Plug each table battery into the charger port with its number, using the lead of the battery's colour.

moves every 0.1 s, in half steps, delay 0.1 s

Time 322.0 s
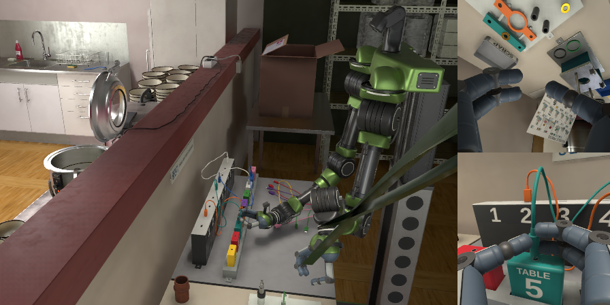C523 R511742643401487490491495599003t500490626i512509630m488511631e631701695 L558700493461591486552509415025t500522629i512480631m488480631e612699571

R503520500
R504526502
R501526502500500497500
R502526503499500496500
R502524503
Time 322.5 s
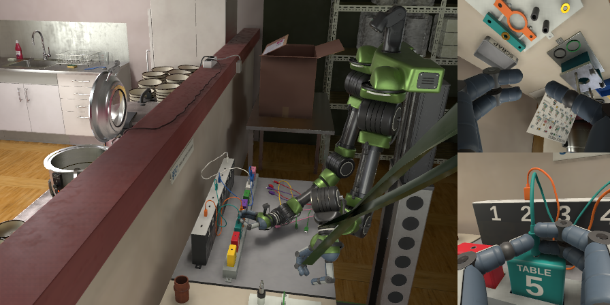C523 R511743643401486490490495599002t500492625i512509631m488512631e629701694 L558700493461591486552509415025t500522629i512480631m488480631e612699571

hold
R504510502
R504502502
R504500502
hold
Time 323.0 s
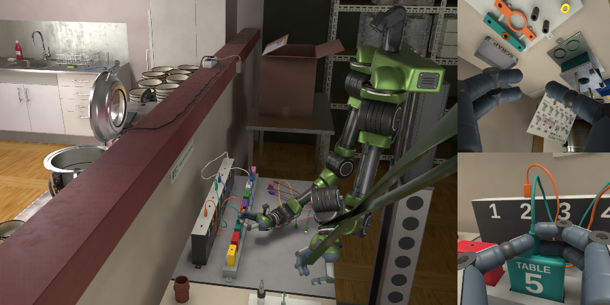C523 R511744643401488490490495599002t500492625i512509631m488511631e629701694 L558700493461591486552509415025t500522629i512480631m488480631e612699571

hold
R504498502
hold
hold
hold
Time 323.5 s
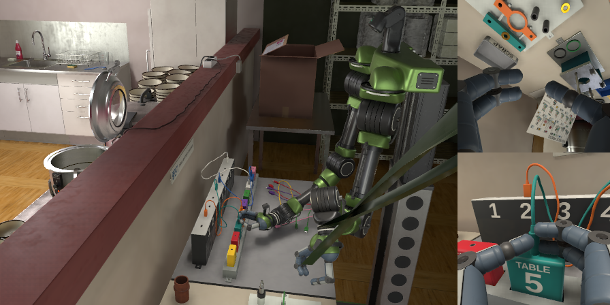C523 R511744643401488490490495599002t500492626i512509631m488511631e630701694 L558700493461591486552509415025t500522629i512480631m488480631e612699571

Rt500507496i500491494m500489494
R506496501t500499500i500499497m500497497
R518492502500500490500t500490503i500508499m500506499
R536488502500500480500t500487504i500511500m500509500
R555484505502498469500t500488503i500511501m500510500
R570480509505500462500t500494502m500506501
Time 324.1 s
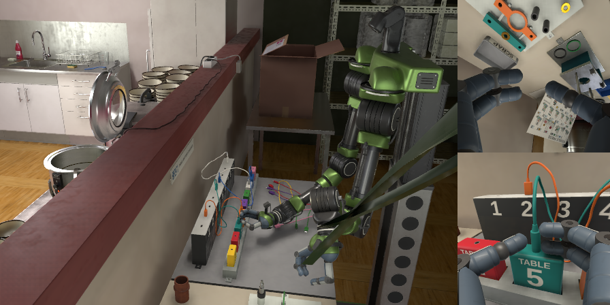C523 R514743643401495490490496599018t500482629i512516630m488517630e634702696 L558700493461591486552509415025t500522629i512480631m488480631e612699571

R573478512505500459500m500502500
R570476511504502460500i500501500
R564478513503502463500
R564478510503500463500
R561480510504500465500
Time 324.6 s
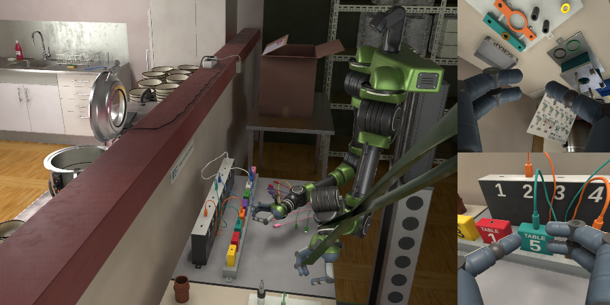C523 R529739644404525489488496599026t500478630i512521630m488521631e655702706 L558700493461591486552509415025t500522629i512480631m488480631e612699571

R544486510503502473500
hold
hold
hold
hold
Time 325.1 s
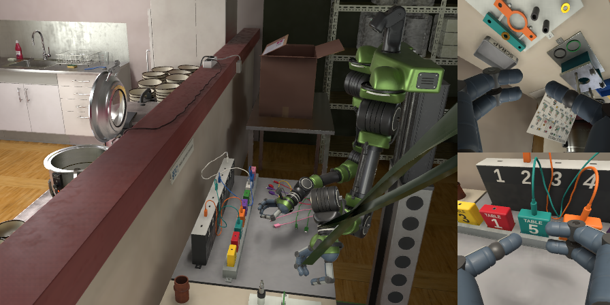C523 R534738645407536490488496599026t500478630i512521630m488521631e659701708 L558700493461591486552509415025t500522629i512480631m488480631e612699571

R504500505502498499500 L502500506
R511498522507494500500 L501506532502498503500
R517494544516490498500 L497514564506498505500
R526492570528486497500 L492524602510496507500
R530490589536482496500 L490532630514494509500
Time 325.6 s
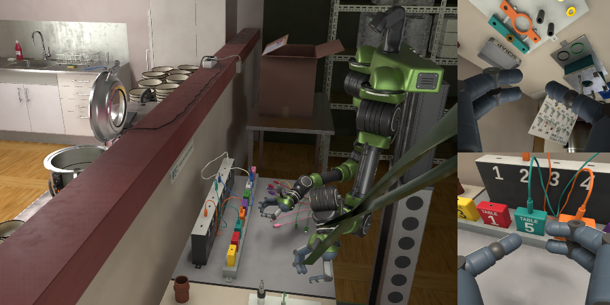C523 R536737650408538489484489598026t500478630i512521630m488521631e663701709 L557702501459590487553512416025t500522629i512480631m488480631e615700576

R531490601541478495500 L489536646517494510500
R531490605543478494500 L490538650520494510500
R533490607544478493500 L490538650520494510500
R531490608546480492500 L491538652520494510500
R529490609546480492500 L491538652520496510500
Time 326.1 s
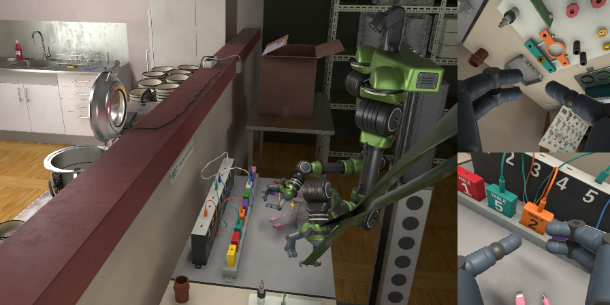C523 R543735671412545487468462587026t500478630i512521630m488521631e672699704 L554710531453588496556526421025t500522629i512480631m488480631e628702592

R531490611546480492500 L489538653521496509500
R530490614546480492500 L489540653521496509500
R533490614546480492500 L489542653521496509500
R533490614546480492500 L491544652523498508500
R533488614543478491500 L494546650525498507500
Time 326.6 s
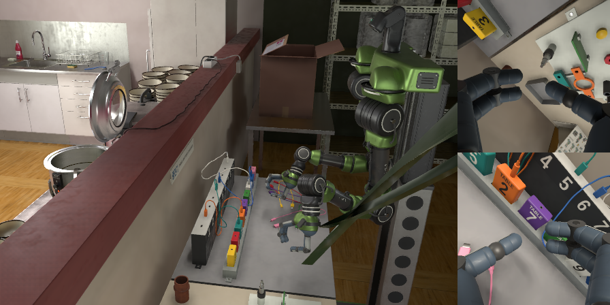C523 R549734694416553490454440565026t500478630i512521630m488521631e672698696 L552718562448585506556540428025t500522629i512480631m488480631e644701598

R535488613543478491500 L496546648523498505500
R536486615543480491500 L499548649525496504500
R538484615545480490500 L501550649525496504500
R540482617545480490500 L506552649526494501500
R542480617543478488500 L510552651526494499500
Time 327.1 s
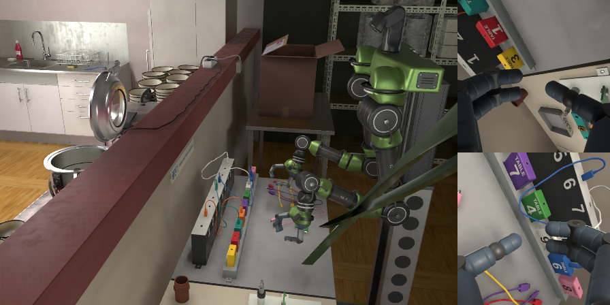C523 R557731718421561494441428536026t500478630i512521630m488521631e667699690 L552728593445581518557553437025t500522629i512480631m488480631e655699591

R545478618542478490500 L510550651526492496500
R549476620541480488500 L511548652525492494500
R549474620541480488500 L513546651526490491500
R552472620542480487500 L514542653525490490500
R554472619541478485500 L517540653522490486500
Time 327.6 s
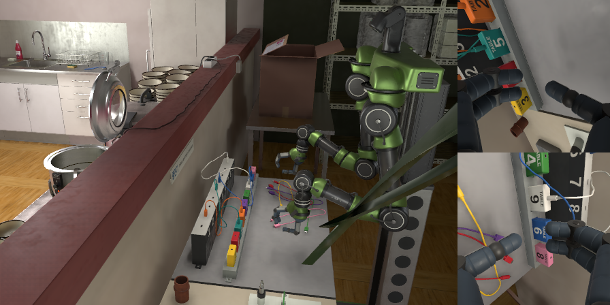C523 R567727742427568501432427506026t500478630i512521630m488521631e659701689 L554738623446580527563559450025t500522629i512480631m488480631e650699582

R555470618540478484500 L518534655521488485500
R557468617539478482500 L519532656519488482500
R560466617538478480500 L522528657518488480500
R561466616536478479500 L524526657515488477500
R561464616535478477500 L527522658513486473500
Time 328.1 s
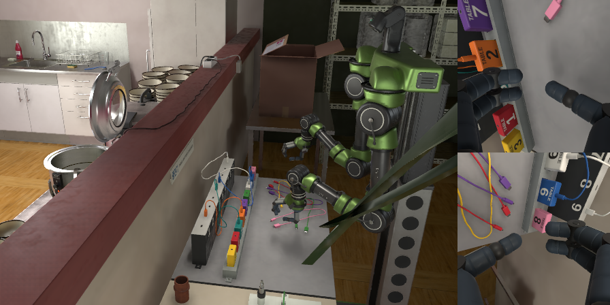C523 R579721766435575508425438476026t500478630i512521630m488521631e650702694 L558744655453582532574556464025t500522629i512480631m488480631e634702586

R561460616532478477500 L527518658510486473500
R562456618530478473500 L528514659508486470500
R564452619529478472500 L527510658504486468500
R565448621528478470500 L528504659500486466500
R568446621527478469500 L528498659496488464500
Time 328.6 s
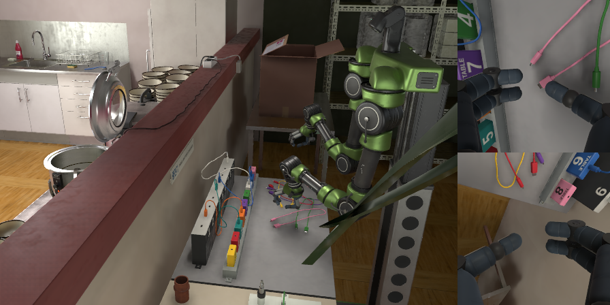C523 R591713788446583515422457455026t500478630i512521630m488521631e644702704 L564748683466589531586543473025t500522629i512480631m488480631e621702600

R569442623527478466500 L532490657492490461500
R569442620525478467500 L531484650490492458500
R561446609525480470500 L531478628486494461500
R551456589519484474500 L526478602488496467500
R534470554514490482500 L519482560492498479500
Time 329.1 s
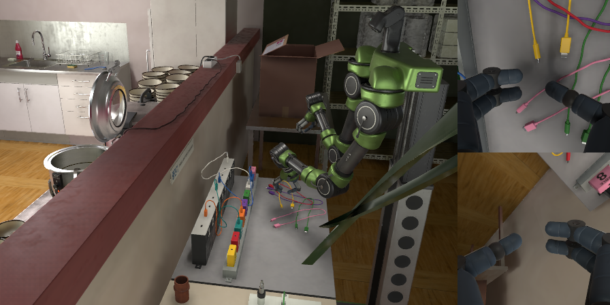C523 R606702815464590523424486437026t500478630i512521630m488521631e637699724 L571746716491597521596514477025t500522629i512480631m488480631e603689633

L513488528
R508492504 L506494505499500496500
hold
hold
hold
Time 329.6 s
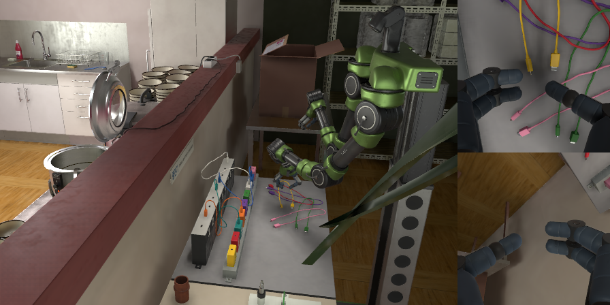C523 R608700818467591526425491435026t500478630i512521630m488521631e636699726 L572745719496598520597508478025t500522629i512480631m488480631e601686637

hold
hold
R501498494 L500500497
R501498494
hold
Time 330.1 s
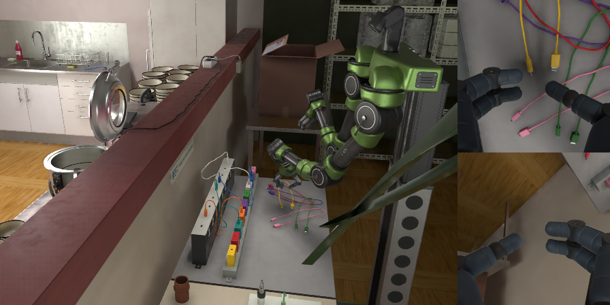C523 R608700818467591526425491435026t500478630i512521630m488521631e636699726 L572745719496598520597508478025t500522629i512480631m488480631e601686638

hold
L500498497
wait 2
B500496500
B500486500
B500473500
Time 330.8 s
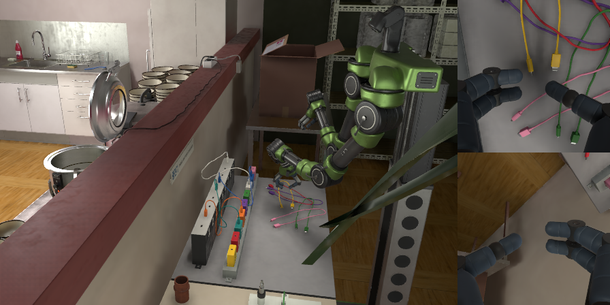C523 R608700819467591526425492435026t500478630i512521630m488521631e637699728 L572745720496598520597508478025t500522629i512480631m488480631e601686639

B499461500
B499455500
B499456500
B500463500
B499476500
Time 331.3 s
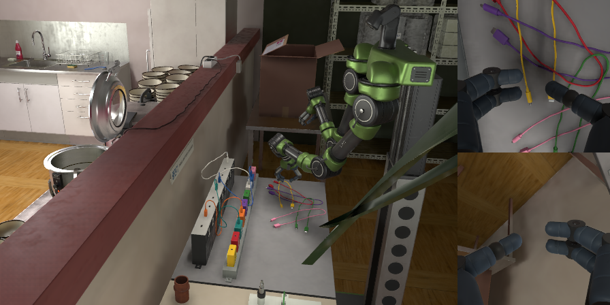C523 R612701840467591525425491435026t500478630i512521630m488521631e640699745 L576745741496598519597508477025t500522629i512480631m488480631e604686656

hold
hold
hold
hold
hold
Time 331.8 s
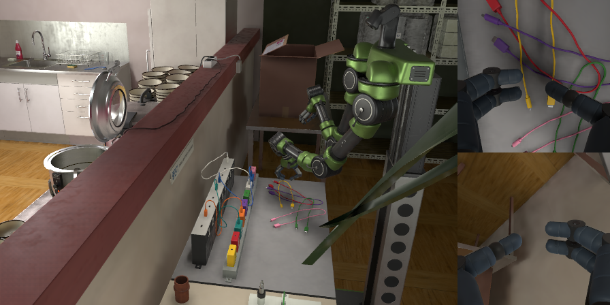C523 R612699840467591526425492435026t500478630i512521630m488521631e641699750 L576745742496598520597508478025t500522629i512480631m488480631e606687661

hold
hold
hold
hold
hold
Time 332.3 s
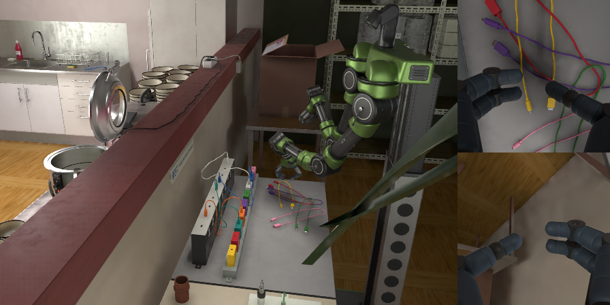C523 R612700842467591526425491435026t500478630i512521630m488521631e641699750 L576745744496598520597508478025t500522629i512480631m488480631e605686662

hold
hold
hold
L506518488498498501500
L511538475497494502500
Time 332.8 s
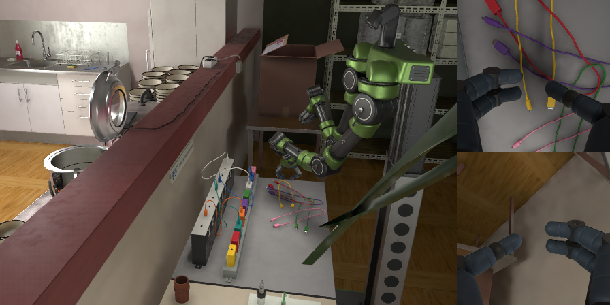C523 R612700842467591526425491435026t500478630i512521630m488521631e641699750 L576745744496598520597508478025t500522629i512480631m488480631e605686662

L518560453491494501500
L523570439486494501500
L526574427480498500500
L526572422479500498500
L523562429478502496500
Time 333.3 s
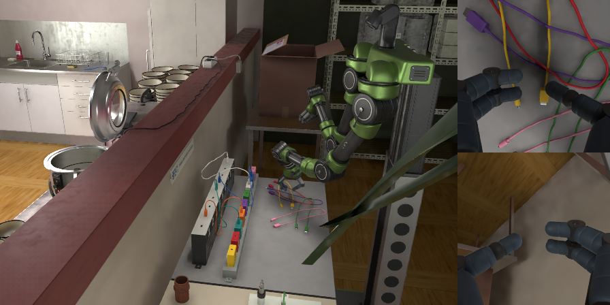C523 R612700842467591526425491435026t500478630i512521630m488521631e641699750 L580758733495599511598507480025t500522629i512480631m488480631e608690657

L518550440479504495500
L511532460
L506516478
hold
hold
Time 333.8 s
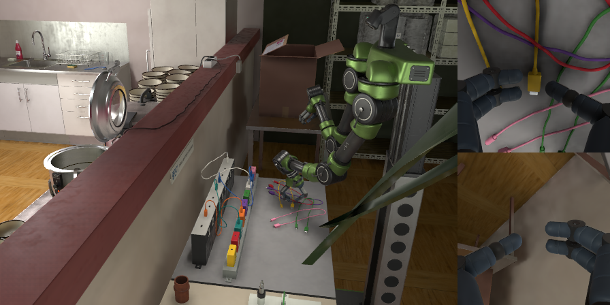C523 R612700842467591526425491435026t500478630i512521630m488521631e641699750 L583766724497600500597503478025t500522629i512480631m488480631e610691654

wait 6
L501508492
L501520484500498500500
L501530484
L502532489
L501526494
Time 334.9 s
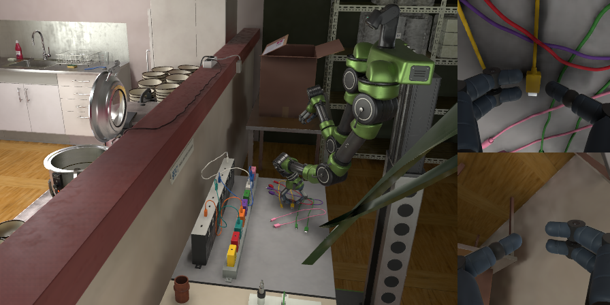C523 R612700842467591526425491435026t500478630i512521630m488521631e641699750 L583770722498600500598502479025t500522629i512480631m488480631e610692654

L502520499
L502512499
L502506499
hold
Lt500496501i500505500m500504500
Lm500505500
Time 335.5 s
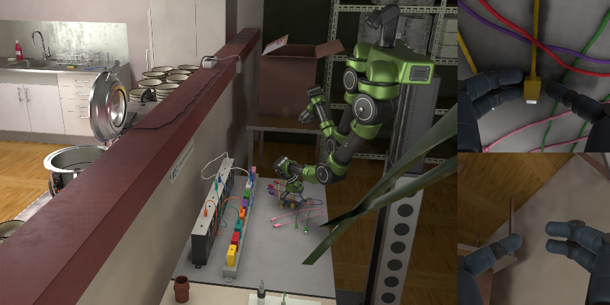C523 R612700842467591526425491435026t500478630i512521630m488521631e641699750 L583773722498600500598502479024t500521629i512480631m488480631e609691655

Lt500496501i500506500m500505500
Lt500496501i500506500m500505500
Lt500500501i500501499m500505499
Li500501499m500501500
Lt500494496i500506496m500504497
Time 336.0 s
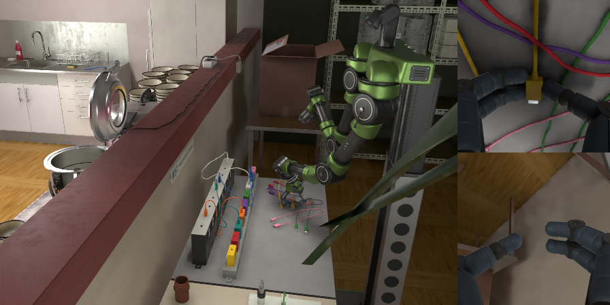C523 R612700842467591526425491435026t500478630i512521630m488521631e641699750 L583773722498600500598502478015t500517630i512485632m488485631e609691655

Lt500487492i500511494m500508495
Lt500483489i500514493m500512493
Lt500485490
Lt500486492
hold
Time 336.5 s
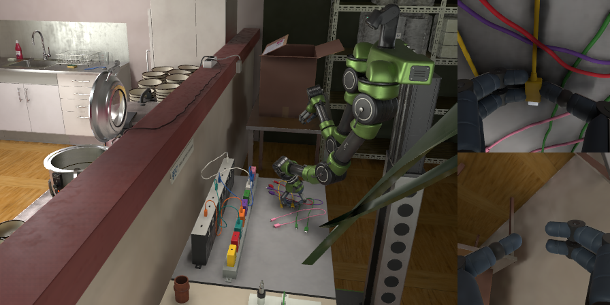C523 R612700842467591526425491435026t500478630i512521630m488521631e641699750 L583773722498600500598502479011t500514627i512485631m488486630e609691655

Lt500487493
hold
hold
L501468502507500503500
L502436506514502509500
L504396519530506518500
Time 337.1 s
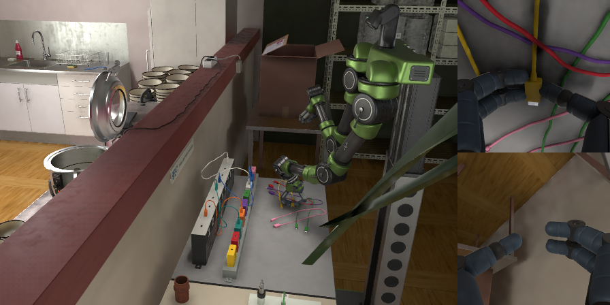C523 R612700842467591526425491435026t500478630i512521630m488521631e641699750 L583771722497600502598503479011t500514627i512486631m488486630e610692654

L508374531543510526500
L509360543551514530500
L509356550554518530500
L510356555552522531500
L509356557549524531500t500488493i500514492
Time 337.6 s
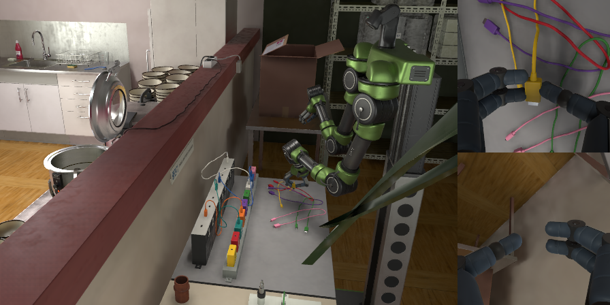C523 R612700842467591526425491435026t500478630i512521630m488521631e641699750 L583745731481593533593528475011t500514627i512486631m488486630e618698642

L511356556545524529500
L511354553543524528500
L512354548541524527500
L512352543539526526500
L513352542539526526500
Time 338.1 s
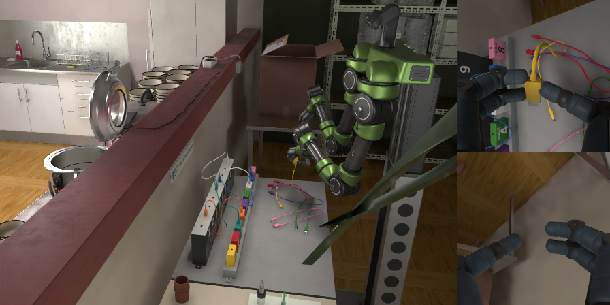C523 R612700842467591526425491435026t500478630i512521630m488521631e641699750 L585712744472570565578556473011t500514627i512486631m488486630e621699641

L512352541537524528500
L514352539537524528500
L512352538535524529500
L514352537535524529500
L513350535535522529500
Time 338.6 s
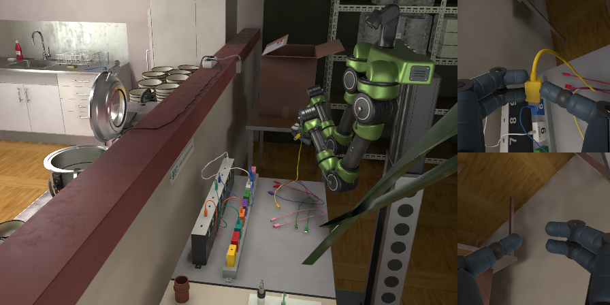C523 R612700842467591526425491435026t500478630i512521630m488521631e641699750 L587682753474546585561576478011t500514627i512486631m488486630e619696647

L512350533535522529500
L511350532534522527500
L508348529533522528500
L507348527533520528500
L505348524532520531500
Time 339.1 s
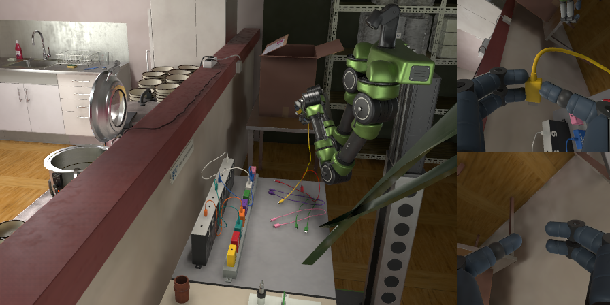C523 R612700842467591526425491435026t500478630i512521630m488521631e641699750 L589653760481522596544589488011t500514627i512486631m488486630e615692656

L504348522532520531500
L503346518531518532500t500488494i500514491m500512493
L503348515529518531500
L504364512527516527500
L503388510521514522500
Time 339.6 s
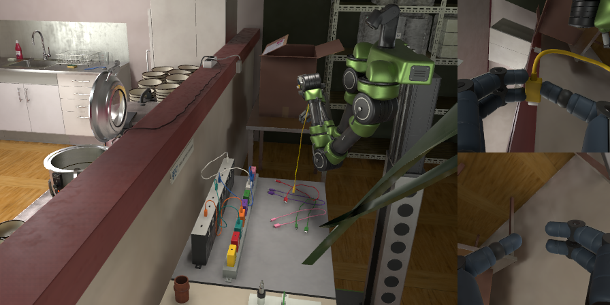C523 R612700842467591526425491435026t500478630i512521630m488521631e641699750 L590622765492498600523597504011t500514627i512486631m488486630e608683669

L504428505515508514500
L503462500
hold
L503496498501500502500
hold
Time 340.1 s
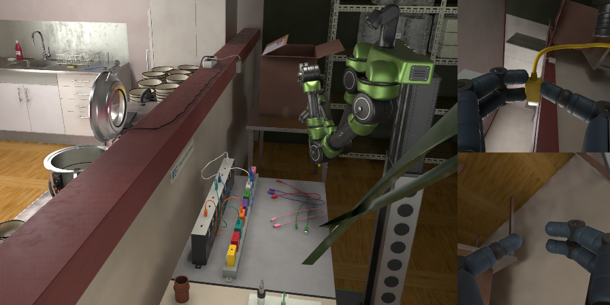C523 R612700842467591526425491435026t500478630i512521630m488521631e641699750 L590610766497490599515598511011t500514627i512486631m488486630e605676675

hold
hold
hold
hold
hold
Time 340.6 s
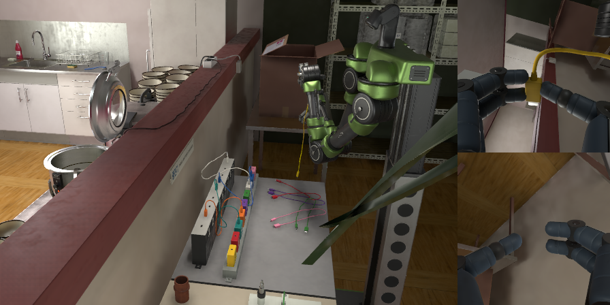C523 R612700842467591526425491435026t500478630i512521630m488521631e641699750 L590610766497490599515598511011t500514627i512486631m488486630e605676675

hold
hold
hold
hold
hold
